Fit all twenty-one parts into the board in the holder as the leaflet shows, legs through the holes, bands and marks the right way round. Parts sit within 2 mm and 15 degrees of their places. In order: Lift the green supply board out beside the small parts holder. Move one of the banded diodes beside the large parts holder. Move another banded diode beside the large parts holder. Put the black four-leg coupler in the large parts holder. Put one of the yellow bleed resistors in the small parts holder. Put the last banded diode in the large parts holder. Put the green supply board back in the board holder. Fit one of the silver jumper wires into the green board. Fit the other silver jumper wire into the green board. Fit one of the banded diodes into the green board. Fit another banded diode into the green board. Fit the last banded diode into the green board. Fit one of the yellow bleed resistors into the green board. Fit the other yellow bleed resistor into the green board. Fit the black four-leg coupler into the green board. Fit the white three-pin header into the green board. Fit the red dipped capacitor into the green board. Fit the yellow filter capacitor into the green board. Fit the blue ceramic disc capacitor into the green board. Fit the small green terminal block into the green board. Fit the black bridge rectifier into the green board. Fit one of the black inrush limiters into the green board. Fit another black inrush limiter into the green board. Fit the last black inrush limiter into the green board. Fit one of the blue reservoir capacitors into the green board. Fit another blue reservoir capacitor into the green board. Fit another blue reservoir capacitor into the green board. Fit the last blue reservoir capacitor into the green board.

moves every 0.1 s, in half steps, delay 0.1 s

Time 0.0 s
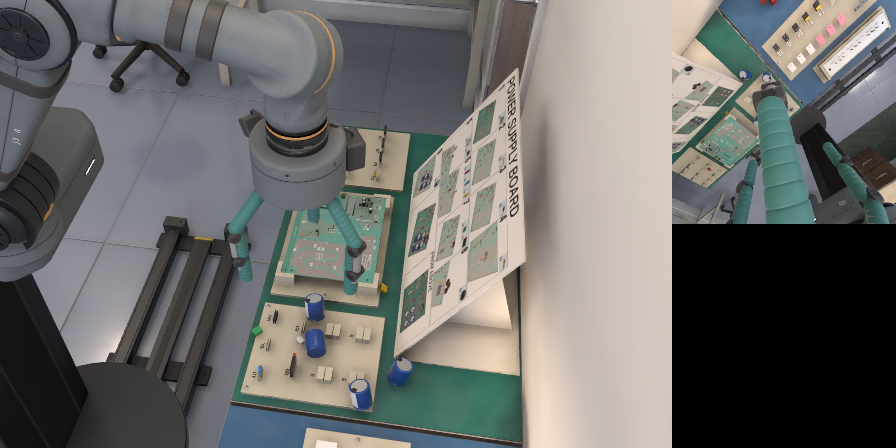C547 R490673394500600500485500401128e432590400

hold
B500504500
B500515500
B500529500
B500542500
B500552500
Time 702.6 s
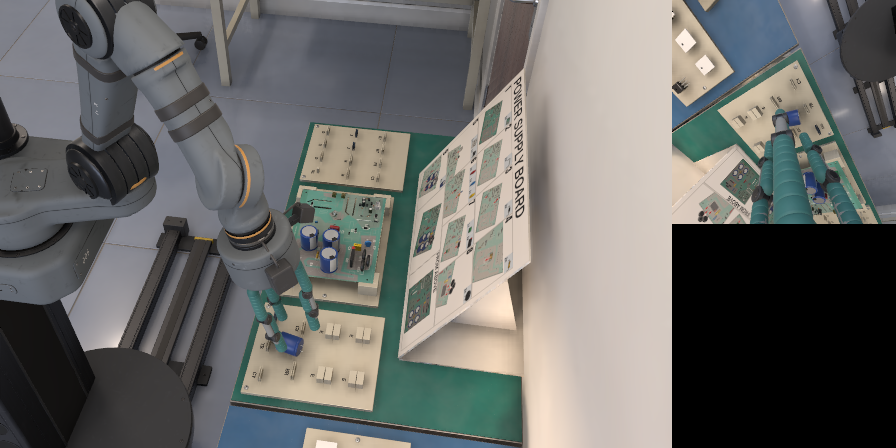C547 R483727409522598495402522498051e434613438

R498500500507536493500
R500500500507536493500
R500498500507534493500
R498498500509534495500
R498500500509534495500
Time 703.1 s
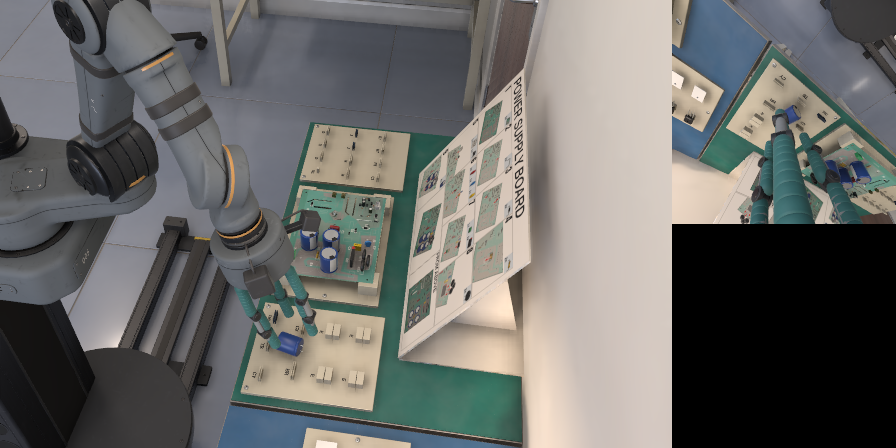C547 R483726409526596494409527533051e432612439

R500500500509534493500
R500500500509534493500
R498500500509534493500
R498500500509534493500
R500500500511532492500
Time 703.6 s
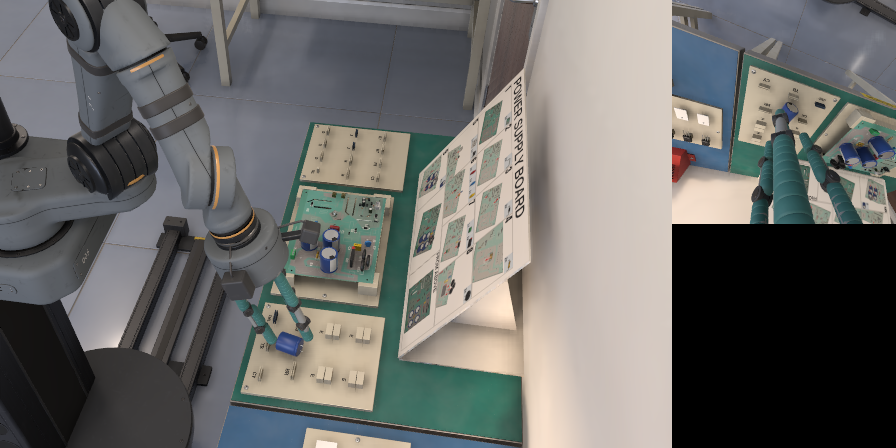C547 R482726409530595493427527563051e431612440

R500500502511532492500e499504508
R498500500511534492500
R498500502511534492500
R500500500511530494500e497504510
R500500498506518497500
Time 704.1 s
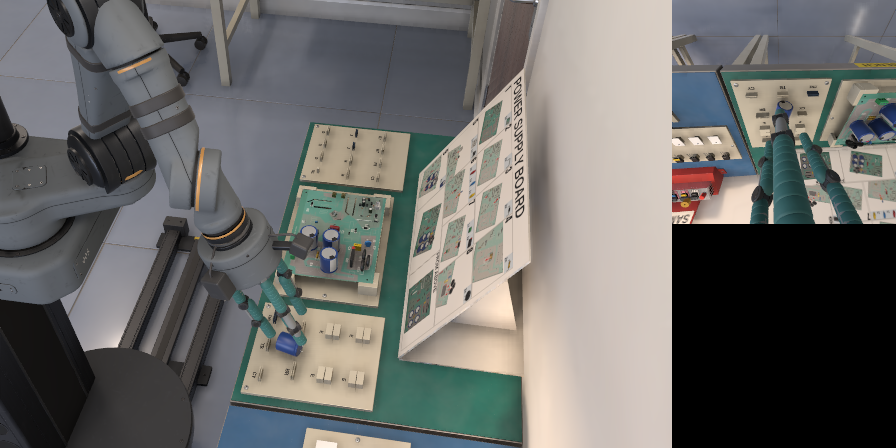C547 R482726409535594493454524585051e430612442

hold
R500500500500502500500
R500500500
hold
R500500500500502500500
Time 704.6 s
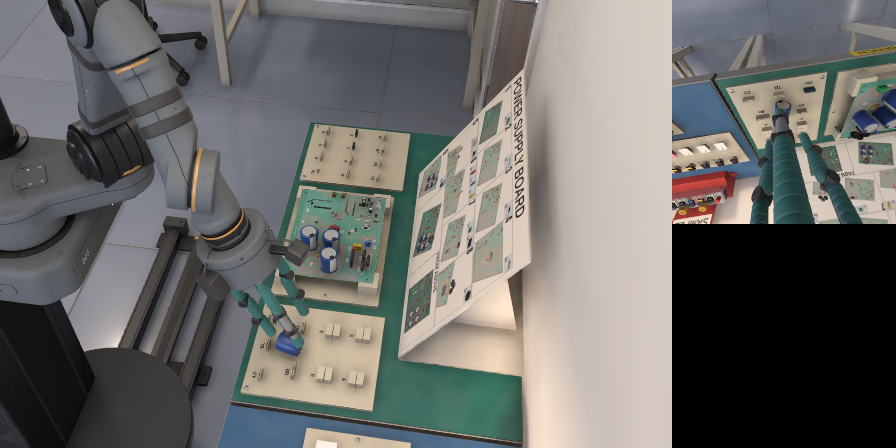C547 R482726409535593493462521590051e430613443

R500500500506514497500
R500500500509526493500
R498500500511532492500
R498500500513534492500
R500500500513534492500
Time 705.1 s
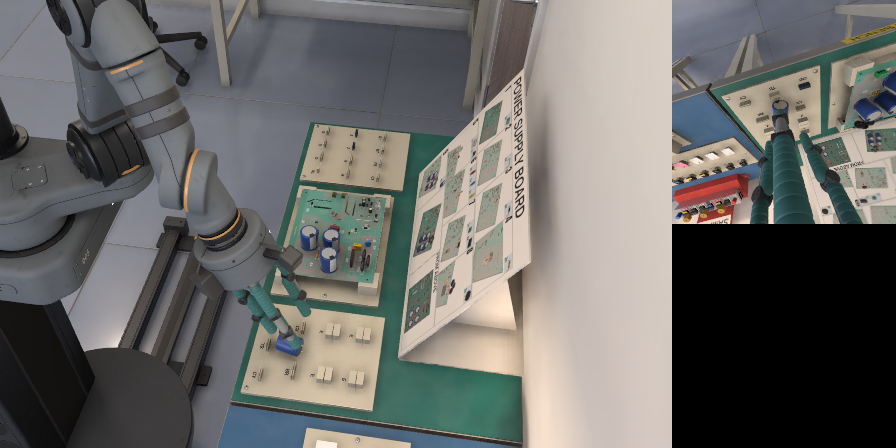C547 R482726409538592492478517596051e429613444

R500500500513532492500
R498500500513532492500e495506509
R498500500515532492500
R498498502515532492500
R500500498515532492500
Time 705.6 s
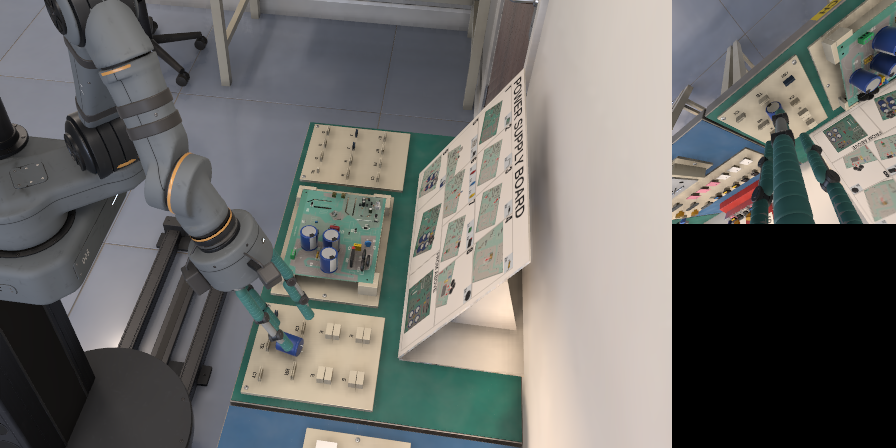C547 R482726409542590492511504599051e428614445

R500500498515532492500
R498500502515532492500
R498500502515532492500e493504509
R498500500515532492500
R498498500515532492500
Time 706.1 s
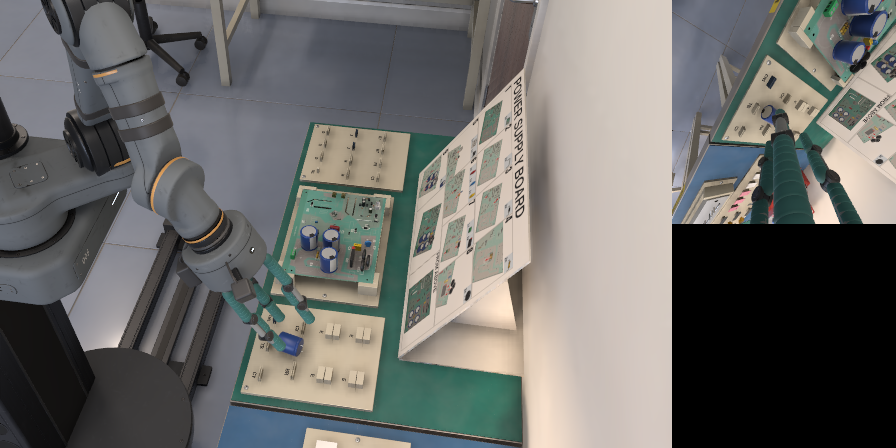C547 R482726409546588492540487591051e426614445

R500500498515532492500
R500500500517530492500
R498500502517530492500e492504503
R500500500517530492500
R500500500517530492500
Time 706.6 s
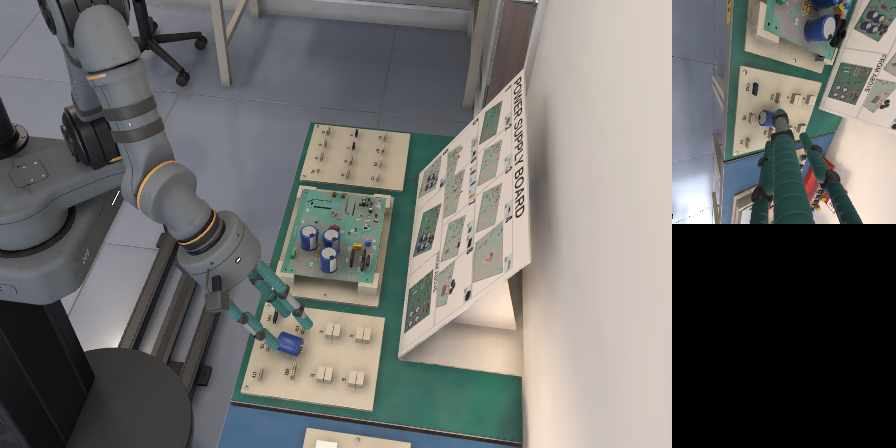C547 R481726409550586491564470571051e425615446

R500502498517530494500
R498502500519530493500e494504501
R498500500519530491500
R498498502517530492500
R500500500519530491500
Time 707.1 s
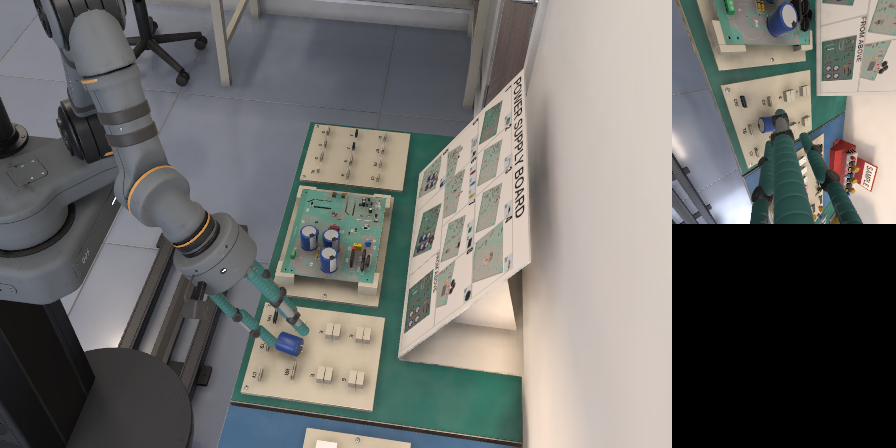C547 R481726409554584491578455543051e424616445

R500502500519530491500e494506501
R498502500519530491500
R498500502519528491500
R500500498519528491500e494506499
R500502498521528491500
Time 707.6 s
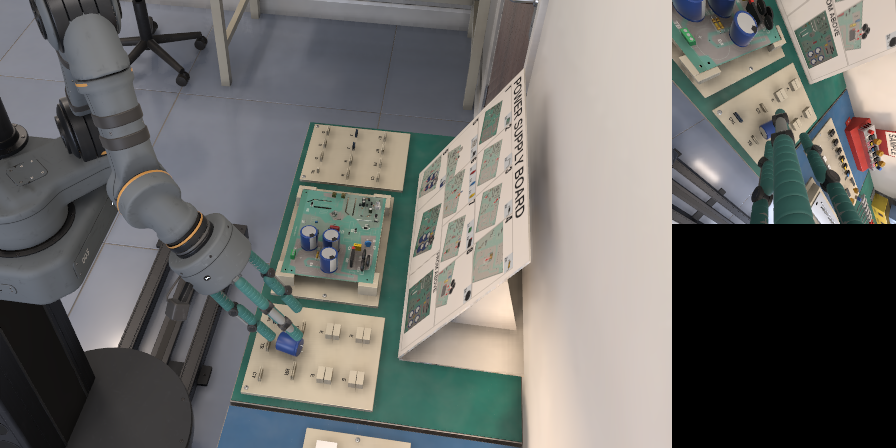C547 R481726409557581490582444510051e423616445

R498500502521528491500
R498502500521530491500
R500504500521528491500
R500502500521528491500e492508499
R498502500521528491500
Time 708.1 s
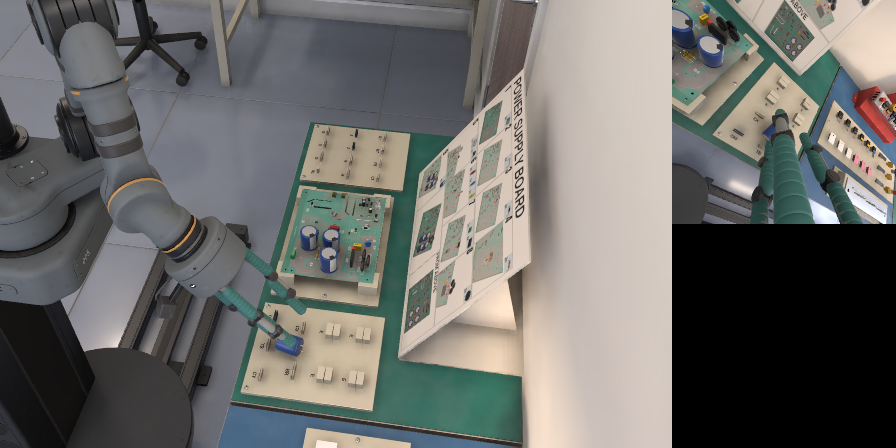C547 R481727409561579489575439476051e422617443

R496500503521528491500
R500502498521528491500
R502504498521526491500
R500502500523526491500
R498502502523526491500e494508497
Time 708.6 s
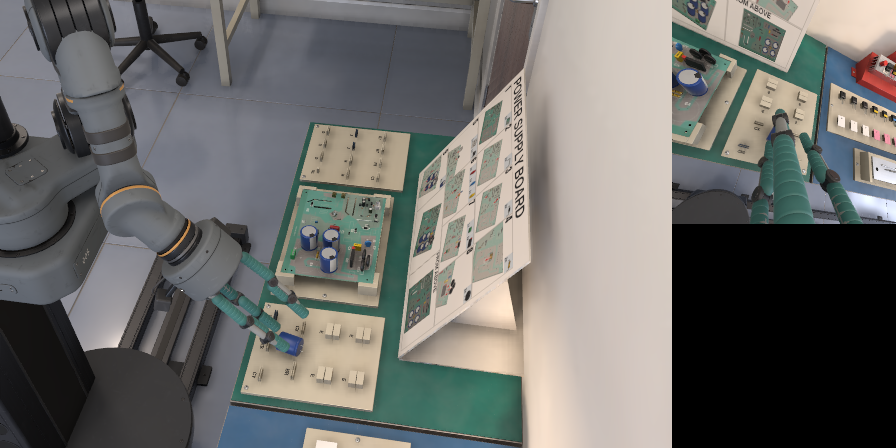C547 R480727409564576489559441445051e421619442

R500504500523526491500
R498504502523526491500
R500504500523526491500
R500504498523526491500
R500504500521524491500
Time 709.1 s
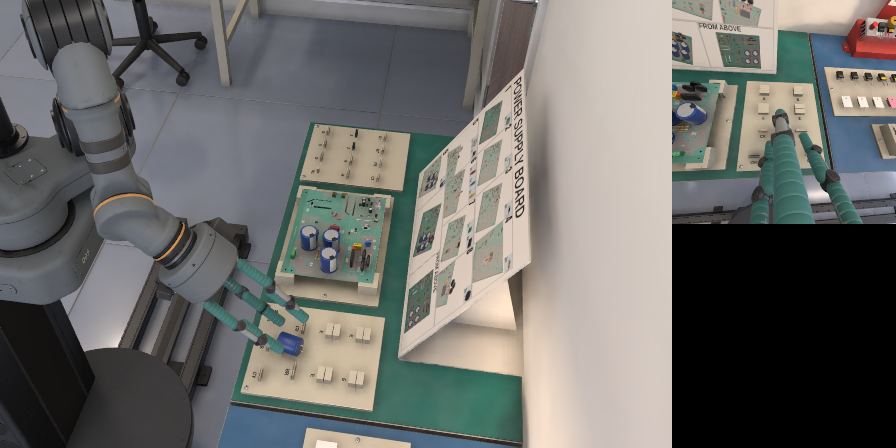C547 R480728409568573488537453420051e420620439

R500504500519522491500
R500504500519520491500
R498504500515516494500
R500502500510508497500
hold
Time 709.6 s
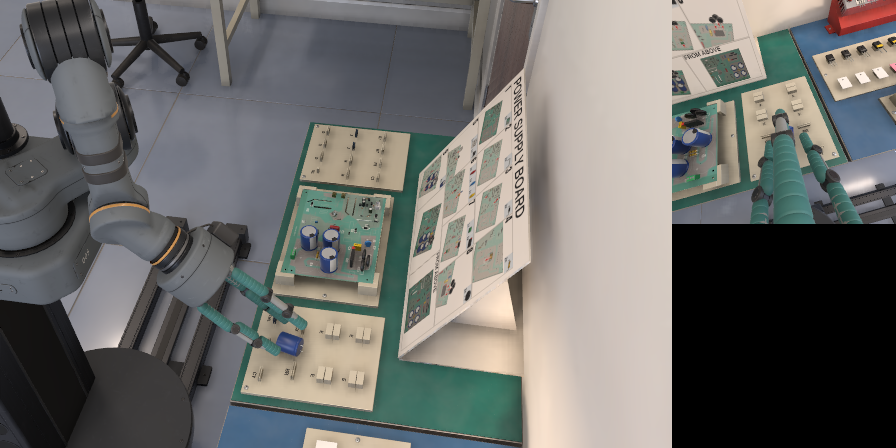C547 R480729409570570487516467407051e421621436

hold
hold
R500502500504506497500
R500506500510510497500
R500512500510508497500
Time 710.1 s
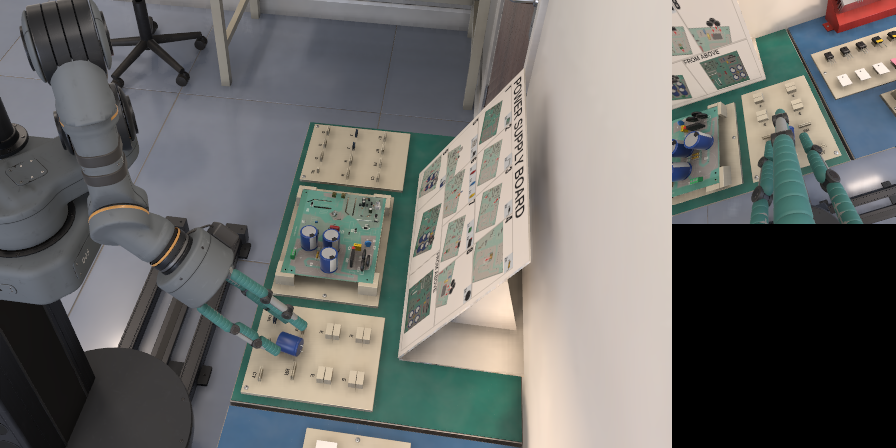C547 R480729409571570488513469406051e421622435

R500518500506506497500
R498518500
R498516500
hold
hold
